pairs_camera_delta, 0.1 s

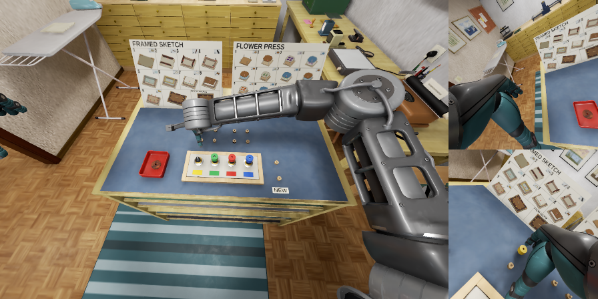R -102 -69 609, 0 54 84, -17 -83 53, 71, tips 15 -12 123, 15 103 125, 6 44 74, -10 40 66. L -412 -41 283, 0 53 85, 41 77 -49, 96, tips 15 12 123, 21 -106 124, 4 -106 125, -13 -107 122. Base. Head -24 58. Camera 1431, 0 -53 -85

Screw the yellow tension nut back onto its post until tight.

R: position x=-1 y=-35 z=+37 rotation rx=+0.3 ry=-0.2 rz=+0.1 grip=+1 thumb thumb_x=+0 thumb_y=+0 thumb_z=+0 index index_x=+0 index_y=+2 index_z=+0 middle middle_x=+0 middle_y=+0 middle_z=+0 ring ring_x=+0 ring_y=+0 ring_z=+0 | L: position x=+0 y=+0 z=+0 | base forward=+0 left=+0 turn_left=+0.0
